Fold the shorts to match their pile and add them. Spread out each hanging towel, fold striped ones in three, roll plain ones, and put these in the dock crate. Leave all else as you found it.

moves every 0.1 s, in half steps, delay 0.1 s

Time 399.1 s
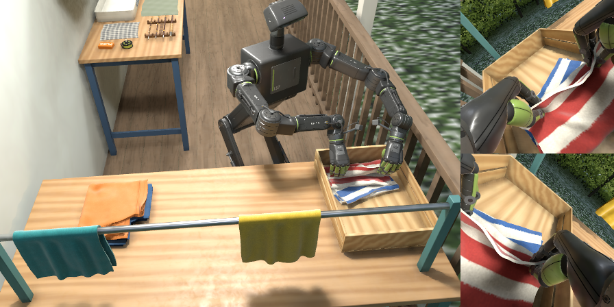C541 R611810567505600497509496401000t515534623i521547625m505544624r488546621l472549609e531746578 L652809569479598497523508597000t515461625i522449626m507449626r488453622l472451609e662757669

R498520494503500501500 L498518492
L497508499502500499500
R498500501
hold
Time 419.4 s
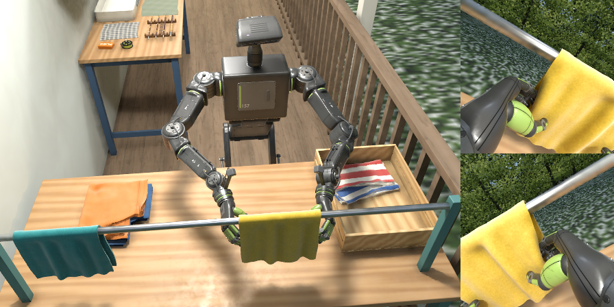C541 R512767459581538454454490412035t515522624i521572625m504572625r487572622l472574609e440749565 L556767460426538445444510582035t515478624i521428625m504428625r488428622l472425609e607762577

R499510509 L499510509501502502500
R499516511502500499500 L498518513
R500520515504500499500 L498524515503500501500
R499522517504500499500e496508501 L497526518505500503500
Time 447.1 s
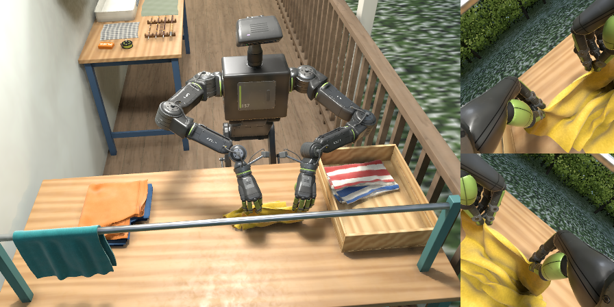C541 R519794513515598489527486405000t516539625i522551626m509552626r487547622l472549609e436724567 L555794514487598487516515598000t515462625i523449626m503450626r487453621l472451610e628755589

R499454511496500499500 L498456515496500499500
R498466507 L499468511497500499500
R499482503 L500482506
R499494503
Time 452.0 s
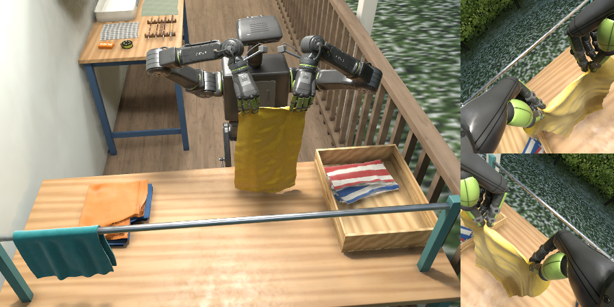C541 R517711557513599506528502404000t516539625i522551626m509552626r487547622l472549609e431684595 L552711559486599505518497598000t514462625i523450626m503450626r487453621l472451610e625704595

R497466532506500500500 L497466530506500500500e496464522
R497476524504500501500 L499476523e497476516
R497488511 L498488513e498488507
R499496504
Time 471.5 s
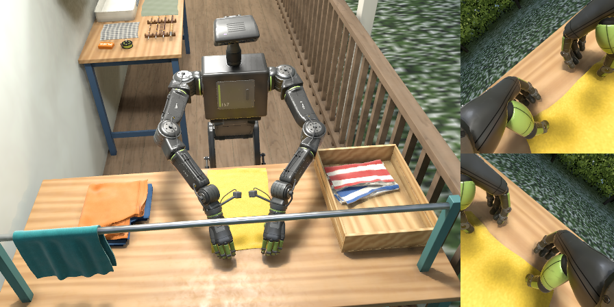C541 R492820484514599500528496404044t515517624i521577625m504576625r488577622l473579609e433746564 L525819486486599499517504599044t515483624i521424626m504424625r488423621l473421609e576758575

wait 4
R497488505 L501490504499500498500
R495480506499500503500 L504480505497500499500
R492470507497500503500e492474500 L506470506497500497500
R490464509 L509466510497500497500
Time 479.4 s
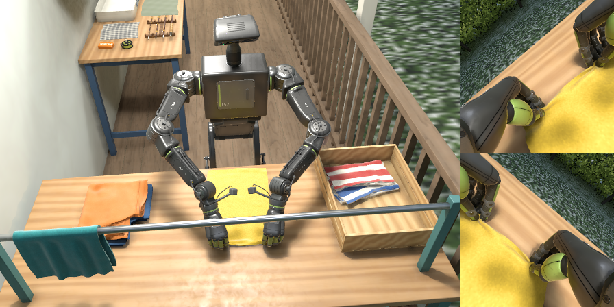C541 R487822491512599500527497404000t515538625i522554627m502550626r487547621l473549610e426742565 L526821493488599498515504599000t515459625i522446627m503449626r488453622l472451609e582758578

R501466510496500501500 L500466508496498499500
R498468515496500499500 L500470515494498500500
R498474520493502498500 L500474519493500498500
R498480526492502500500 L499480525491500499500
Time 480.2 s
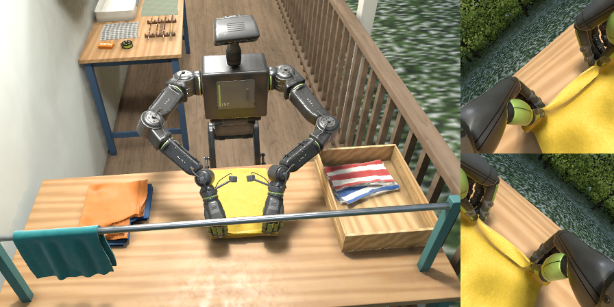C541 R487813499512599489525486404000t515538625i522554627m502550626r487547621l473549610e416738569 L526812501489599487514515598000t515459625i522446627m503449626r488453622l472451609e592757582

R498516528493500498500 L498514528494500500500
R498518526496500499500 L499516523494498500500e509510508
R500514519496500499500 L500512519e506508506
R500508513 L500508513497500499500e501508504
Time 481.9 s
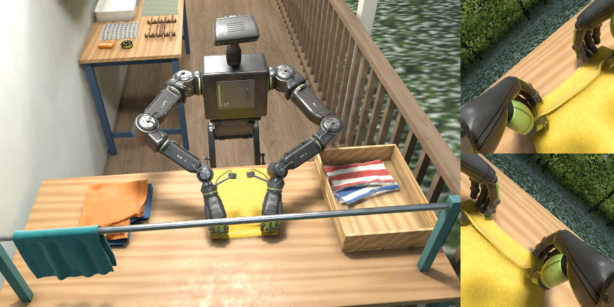C541 R486819508512599488526485404029t515525624i521569625m504568625r488567621l472569610e412742570 L526818510488598486515515598029t515475624i521431625m504431625r487432622l472431609e596761586

R499498511504500499500 L499500511504500499500
R499498511i500499500 L499498511504500501500
R499498511504500501500 L501498510
L502498508502500499500
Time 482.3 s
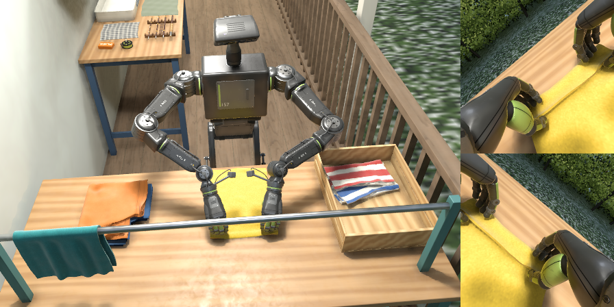C541 R486819510512599491526488404026t515526624i521567625m504568625r487568622l472570609e411741570 L526819512488599489514512598027t515474624i521432626m504432625r487432622l472430609e597760586

R499498503 L501498504
hold
hold
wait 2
R501500504 L499500503503500501500
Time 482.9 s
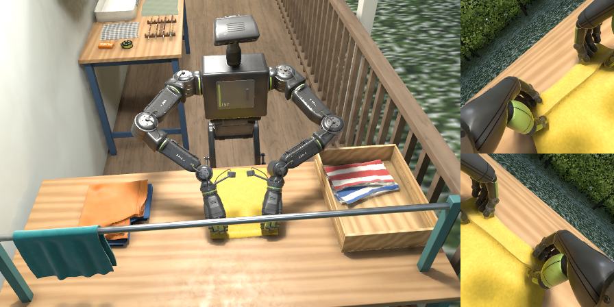C541 R485819510512599491526489404026t515526624i521567625m504568625r487568622l472570609e411741570 L526819512489599490515512598027t515474624i521432626m504432625r487432622l472430609e597760586

R501506504504500501500 L499506504504500501500
R501510504506500500500 L499508504506500500500
R499508504508498500500 L499510504508500500500
R499508504 L499506503506500500500
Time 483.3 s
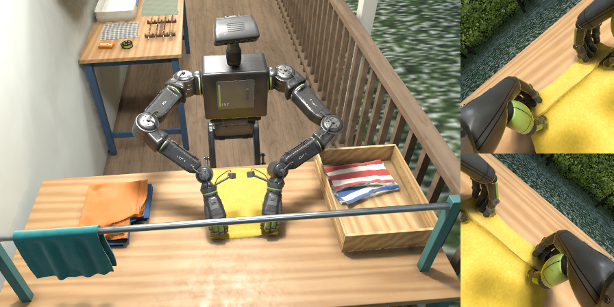C541 R486822510512599496526493404026t515526624i521567625m504568625r487568622l472570609e412741570 L526821512488599494514507599027t515474624i521432626m504432625r487432622l472430609e596760585

L499504503
R499504504 Lr500501500
L499502504
hold
hold
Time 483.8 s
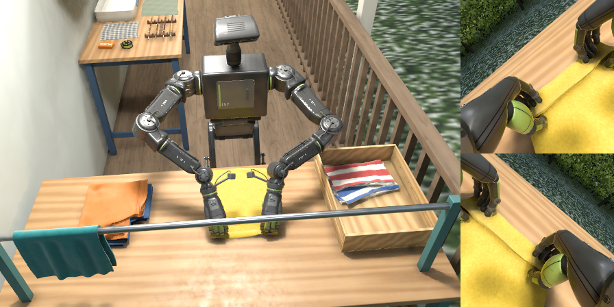C541 R486822510512599496526493404026t515526624i521567625m505567625r487568622l472570609e412741570 L526821513488599495515506599026t515474624i521432626m504433625r488432621l472430609e595760585

Rm501500500
R499500504 Lr501500499
hold
R501502502
Rt500500501
hold
Ri500500501m500500501 Li500501499
R501502502502502499500t500486500i500514501m499514501r500513500l500512500 L501502502t500512500i500487499m500486500r499486501l500488500
R500500500502504499500t500478499i499522500m499521500r501521500l500517500 L499502498501498502500t500517500i500479499m500479500r499482501l500483500
R499500496500504500500t500476498i499523498m499523499r501522499 L501502496501496502500t500516500m500477499r499479500
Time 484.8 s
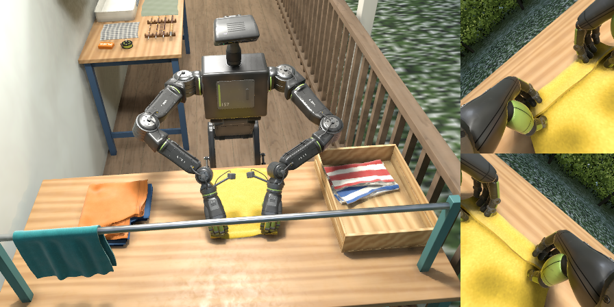C541 R486822510512599497526494404036t515522625i521573626m504572625r487574622l472576610e413741570 L526821513488599496514506599037t515479624i521427625m504427625r488426622l472423610e595760585

R498502494500504500500t500482498i499516498m500518499r501516498 L503502495500494500500t500512500i500487499m500483499r500484499
R500502494502506499500t500489498m500511499r500501500 L503500495t500508500i500499500m500490499r500490498
R501498496t500507501i501496501m500499501r499492501l500497500 L501500496500496500500t500507500i500503501m500495500
R499498496500504500500t501526499i501484501m500490500r499490501 L501500496501496502500m500501501r500505500
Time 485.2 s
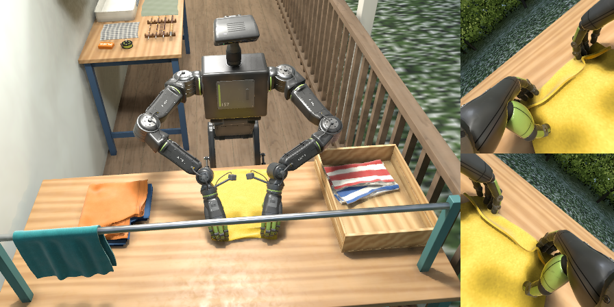C541 R486822509513599497522495403076t515502623i520593624m504592624r488590621l472587609e414742569 L526821511488599495511506599067t515492624i521412624m504407624r487407620l472413609e594761584

R499498496499506498500t502541495i500477500m500485500 L501500497501496502500t500492500i500504501m500502501r500509501l500502500
R501500496t503540491i500478498m500487499 L501500497500494500500t501478498i500509500m500506501r500509501
R501500496500504500500t502524493i500483497m500487499r500492500l500493500 L501500496500494500500t502464494i499515499m500509500
R501500496500506500500t498475504i500508500m500501501r500498500l500499500 L500500494500496500500t502464491i499518498m500511500r500504501l500501500
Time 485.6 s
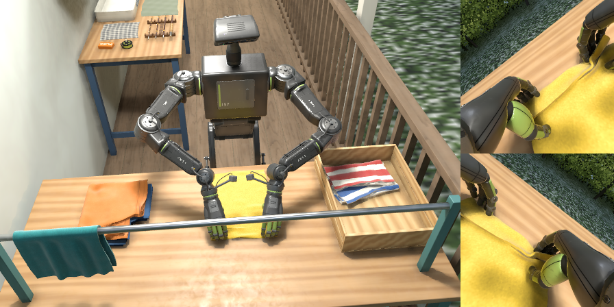C541 R486822508513599497519494402015t517543618i521570624m504577624r487582622l472583609e414742569 L526821510487599495507506600051t516481624i521420625m504410625r487415621l472415609e593761584

R501500496t497459507i500519501m500511502r500504500l500505500 L500498494500496500500t501480495m500510499r500508500l500506500
R499500496502504499500t497457505i500523501m500515502 Lt500497500i500507499m500508499r500511500l500510500
Rt499481501i500513500m500513501l500504500 Lt499507504m500506500r500511500l500511500
Rt500492499i500501500m500509500 Lt499510504i500500501r500508500l500508500
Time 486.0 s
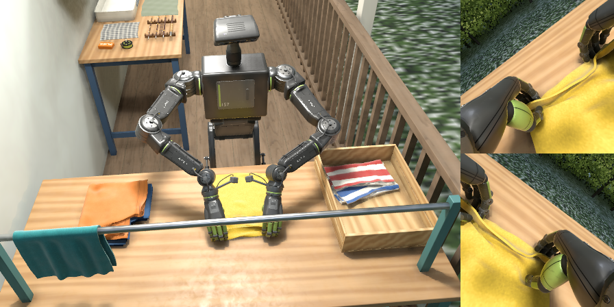C541 R486822506513599497516495401064t515507625i521588625m504584625r487584622l472587609e415742569 L526821509487599495505505600014t517457619i520434624m504422624r487424621l472423609e592761583

Rt500499499i500495500 Lt499508504i500499501r500505500l500505500
Rm500497500 Lt499507503r500504500
Rt500501500m500494500 Lt499506502l501502500
Rt500502501 Lm500501500r500502500l501502500
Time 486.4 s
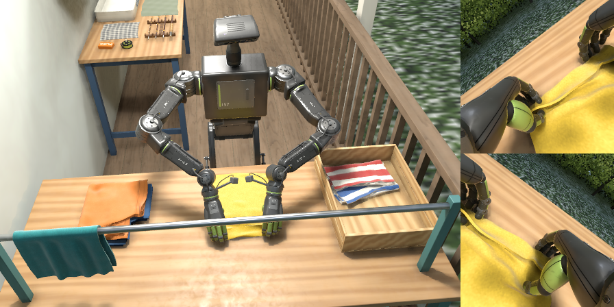C541 R486822506513599497515495401067t515505624i521585625m504589625r487585622l472587609e415742569 L526821509487599495505506600020t516464622i520434625m504425625r487431622l472429609e593761583

Rt500503501 Lt499505501r500502500
Li501499500
Rt500504500 Lt499504501
R500498500500498500500 Lt500497499i500503499m500502500
R501494496502494499500t500504500 L499496503504504501500t501485495i499509498m500505499
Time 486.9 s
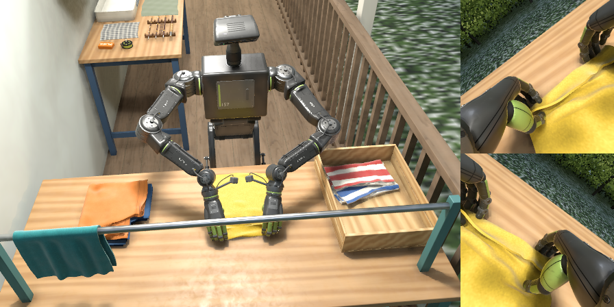C541 R486822507513599498516496401063t515507624i521584625m504585625r487585622l472587609e415742569 L526821509487599495505505600022t516466623i521433625m504426625r487433622l473431609e593761583

R502490493504490501500t500504500 L499494503507508502500t503474489i499515496m500508498
R501486491504490501500 L499492503507508502500t503475489i500514496m500508498l500501500
R502486493506492500500t500501500 L499490503506506500500t501487494i500509497m500505499r500502500l500503500
R501488496508494500500t500499500 L500486500508504500500t501495498i500507498m500501500r500503500l500504500
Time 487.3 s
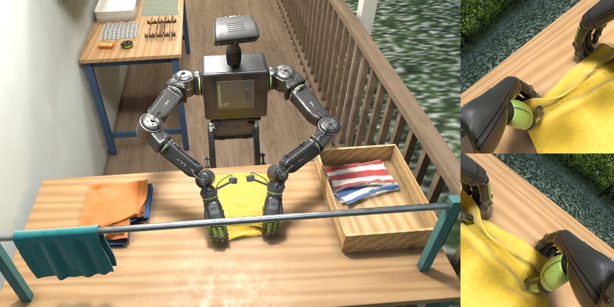C541 R486821505513599502522499402059t515511624i521584625m504585625r487585622l472587609e417740568 L526820509486599501510501600001t517452619i521439624m504434623r487434622l473431609e592759583

R500488494508498500500 L499486496511504501500t500500501i499505499m500499501r500504500
R500490494511500501500 L498488494511502501500t500504503i500503500m500498502l500502500
R502490493511500501500e519492494 L498488494511500501500t500506503i500502500m500498502l500502500e487496493
R502490493511498501500e519496494 L501486496511500501500t500506503i500501500r500501500e486488490
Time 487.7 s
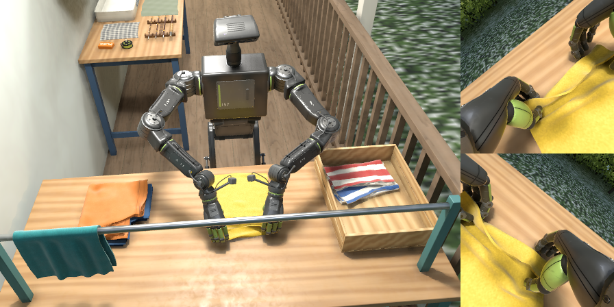C541 R486819503513599510524507403060t515510624i521584625m504585625r487585622l472587609e420738567 L526818508486599509512493599004t516455621i521439624m504433624r487438622l473435609e590757581

R502490493508498500500e515502495 L500488494509502501500t500505502r500502500l500502500
R503494495 L498492488t500504501
R501498496498500501500 L498496486498500501500t500503501i500499501
R501500496494502500500 L500498485494498500500t500503501l500501500
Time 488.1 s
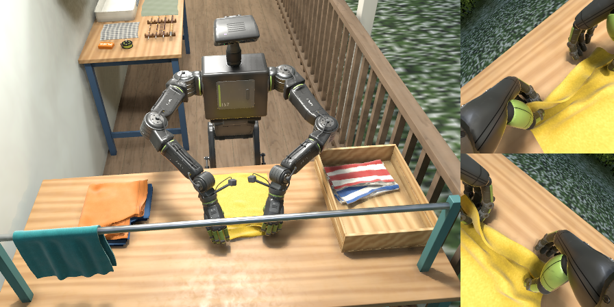C541 R487818502513598515525512404060t515510624i521584625m504585625r487585622l472587609e422738567 L525816506485598514513488598010t516461623i521440624m504433625r487439622l473437609e588756579

R501502497491502499500 L501504489491498499500
R501504502489500499500 L501506496489500499500
R499506503487500500500 L500508500487500500500r500501500
R499506504487502500500 L501508502487498500500
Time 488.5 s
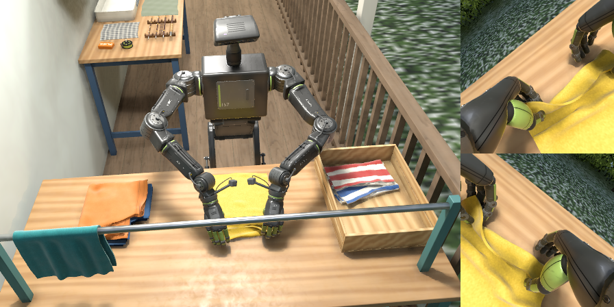C541 R487819501513599508524505403060t515510624i521584625m504585625r487585622l472587609e421738567 L525817503486599507512495599012t516463624i521439625m504433625r487440622l473438609e588757580

R499506504 L501506502491498499500t499501500
R501502504496500499500 L499502503496500499500
hold
R499498503500500500500
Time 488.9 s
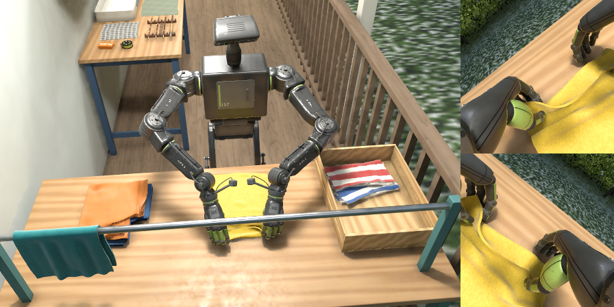C541 R487820501513599503524499403060t515510624i521584625m504585625r487585622l472587609e420739567 L525819503486599502511500599013t515464624i521439625m504433625r487441622l473438609e589758581

hold
hold
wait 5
L501494502t501497499i500501499
L500492500t502486495i500507497m500504499
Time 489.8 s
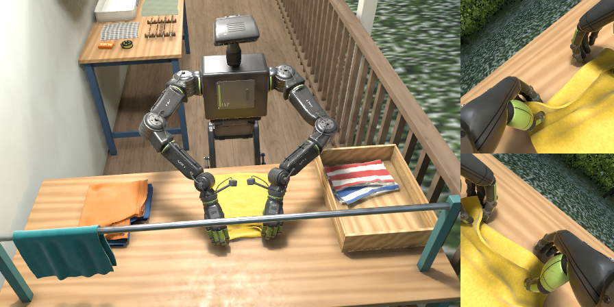C541 R487820501513599503523500403060t515510624i521584625m504585625r487585622l472587609e420739567 L525819503486599502511500599013t515464624i521439625m504433625r487441622l473438609e589758581

L500490500t503473489i499514495m500507498
L500492500t504468483i499517493m500510497
L500492500m500507497
L500492500t504473484i500519492r500501500l500502500
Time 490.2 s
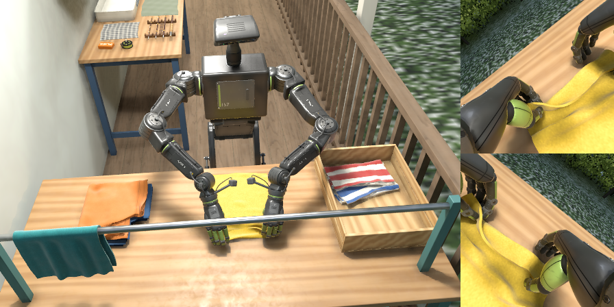C541 R487820501513599503523500403060t515510624i521584625m504585625r487585622l472587609e420739567 L526817503486599502511500599000t515454621i520440624m504441623r487441622l473438609e589758580

L500492500m500503499
Lm500504499r500502500
Lt504475485l500501500
Li496519493
Ll500501500
